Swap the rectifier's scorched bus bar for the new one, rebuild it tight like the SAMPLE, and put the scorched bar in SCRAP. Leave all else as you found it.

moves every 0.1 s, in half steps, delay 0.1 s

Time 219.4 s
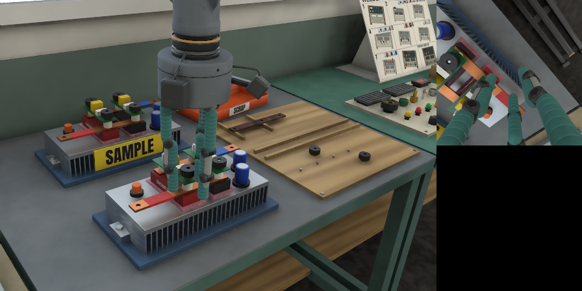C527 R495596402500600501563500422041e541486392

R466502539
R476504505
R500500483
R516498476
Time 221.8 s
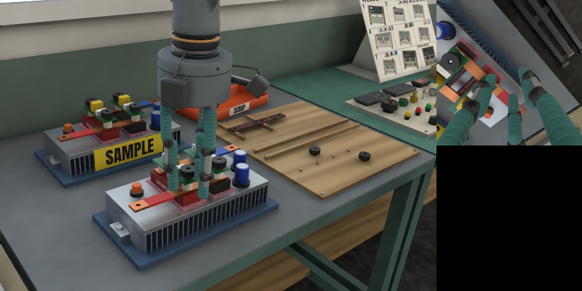C527 R495596403500600500563500422041e540486392

R469502540
R476504505
R499500481
R516498476
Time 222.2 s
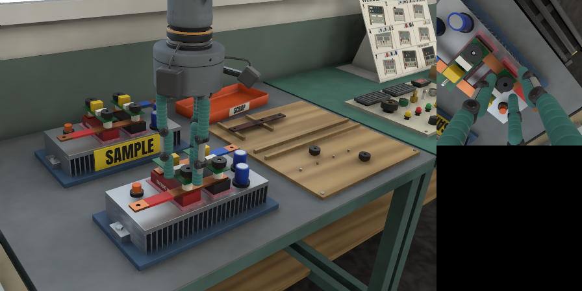C527 R491596410501600500563499422041e538488398

R516498466
R504498460
R487500462
R480500471
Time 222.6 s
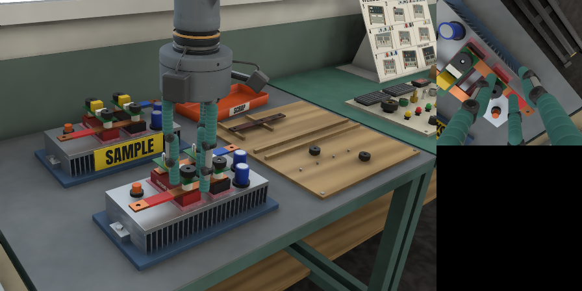C527 R494596405501600500562500422042e539487394

R505500491
R530500512
R516498541
R482498559
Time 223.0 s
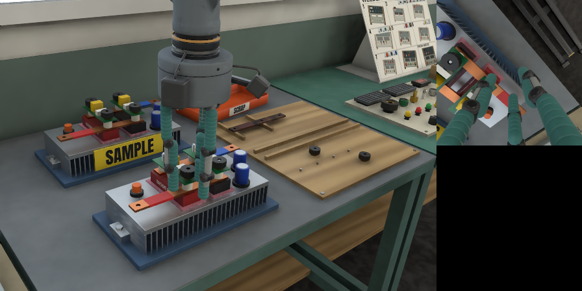C527 R495596402500600500563500422041e540485392

R467502541
R476502505
R499498481
R516498476
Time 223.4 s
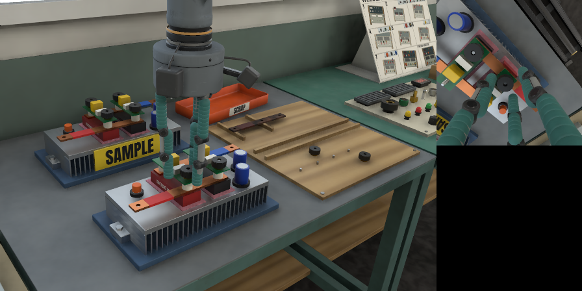C527 R491596410501600500563499422041e538488398

R516498466
R504498460
R487500462
R482500471
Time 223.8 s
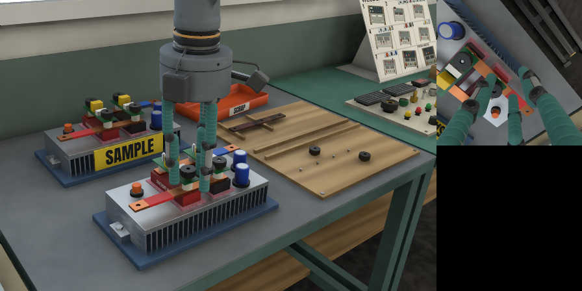C527 R494596405501600500562500422042e539486394

R503500490e510498487
R531500514
R516498541
R485498560
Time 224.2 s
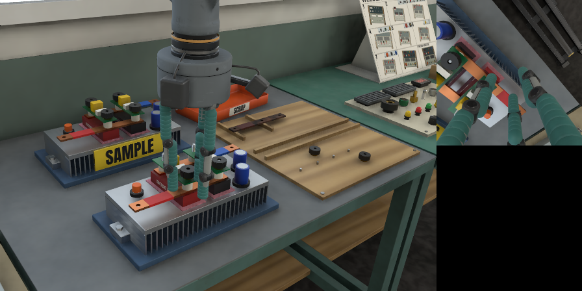C527 R495596402500600500562500422041e541486392

R476502548
hold
hold
hold
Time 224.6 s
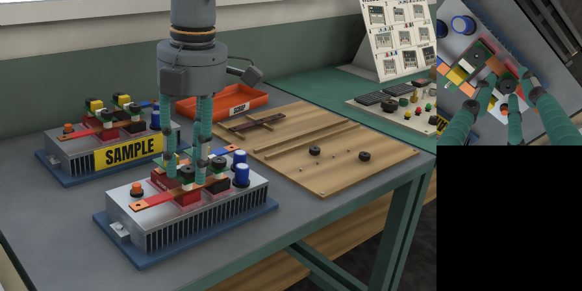C527 R492596411500600500563499422041e539488398

hold
hold
R498502501
hold
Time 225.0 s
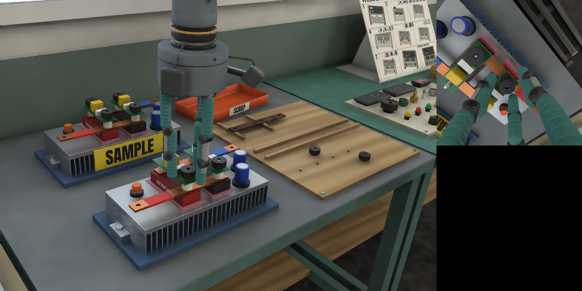C527 R493596411500600500563500422041e539488398

hold
hold
R491500495
R487500488
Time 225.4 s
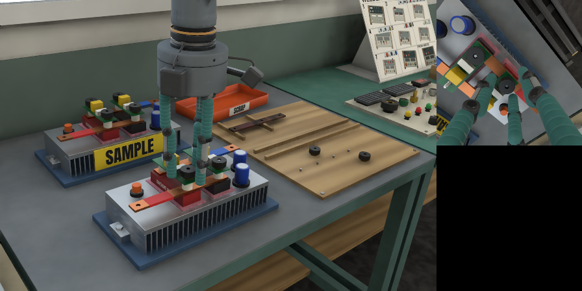C527 R492596411500600500563500422041e539488398

R500500483
R513500480
R515500468
R505500459
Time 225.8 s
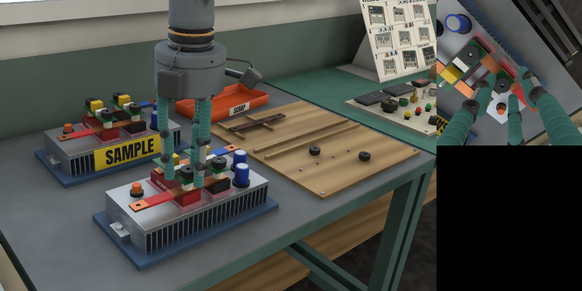C527 R492596409500600500563500422042e539488396

R488500459
R479500469
R501498491
R527498513
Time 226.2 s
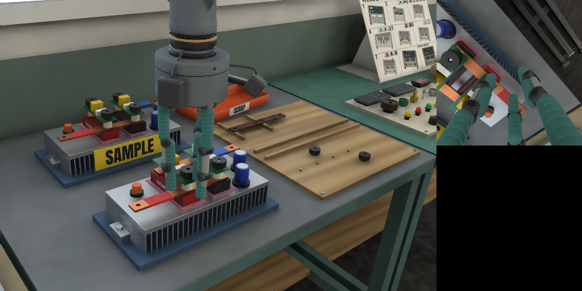C527 R492596402501600500562500422041e539488392

R514498542
R484500558
R469502540
R476502505
